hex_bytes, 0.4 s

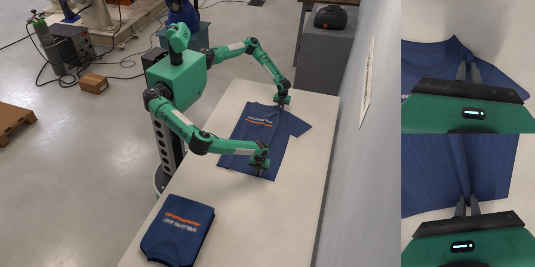R 246 1414 1129, 1 100 -1, 91 -1 -41, 12. L 482 1414 1703, 1 100 -1, 91 -1 -41, 12. Base. Camera 1429, -5 69 73, 100 7 0

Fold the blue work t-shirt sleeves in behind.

7F97D280080280580AF1C7FB7DF80080B8107FEF3D800800800
